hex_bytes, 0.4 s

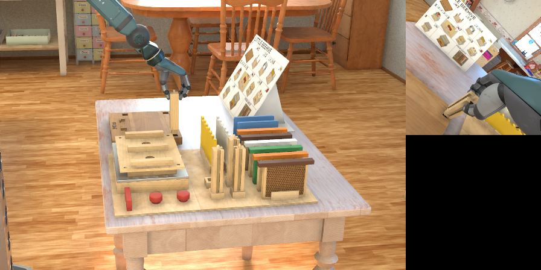R -81 636 1951, 2 100 0, 98 -2 19, 21, tips 16 30 124, 23 66 125, 6 66 125. Base. Camera 804, 1 37 93, 100 -2 0

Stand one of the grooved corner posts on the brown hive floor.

7F3806879800800800EFC800800800800800800800800800800800800
